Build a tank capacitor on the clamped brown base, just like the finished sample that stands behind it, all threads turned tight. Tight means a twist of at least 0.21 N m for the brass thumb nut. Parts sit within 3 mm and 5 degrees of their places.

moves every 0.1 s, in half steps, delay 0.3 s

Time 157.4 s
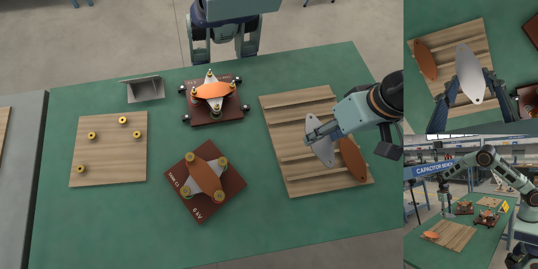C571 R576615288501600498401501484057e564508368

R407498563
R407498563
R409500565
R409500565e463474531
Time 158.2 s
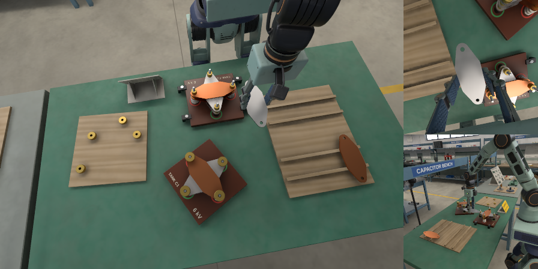C571 R533615317501600499401500484057e543488385

R428510550
R451518535
R475524517
R492520506
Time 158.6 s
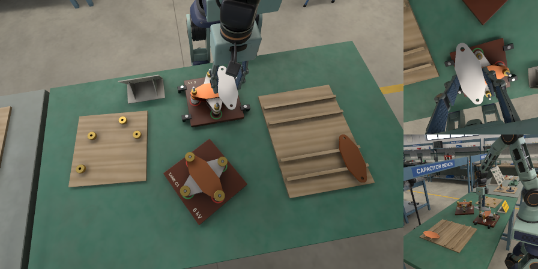C571 R513615330501600499401501484057e534484390

R498508501
hold
hold
hold
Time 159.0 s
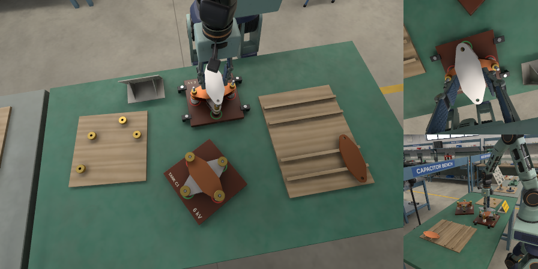C571 R508619334500600500401500484057e533485388

R500506500
R498514501
R498518501
R500516500
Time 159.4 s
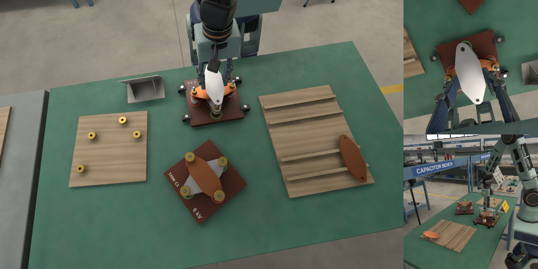C571 R508620334500600500401500484057e534485388

R500518500
R500520500498500501500
R500520500
R500514500
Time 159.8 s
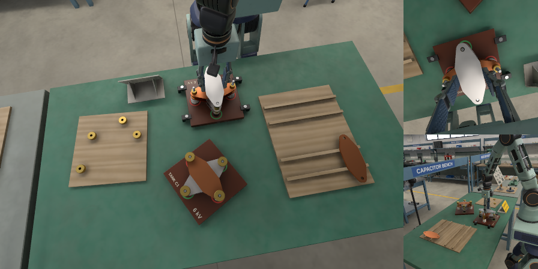C571 R508624334500600500401500484057e534487384

hold
hold
R501500502500500500510
hold
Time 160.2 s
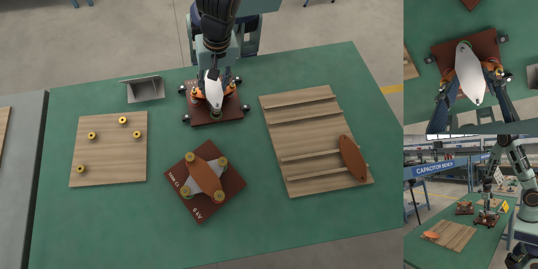C571 R508627334500600499401500484057e534488382

R500500500
hold
hold
hold
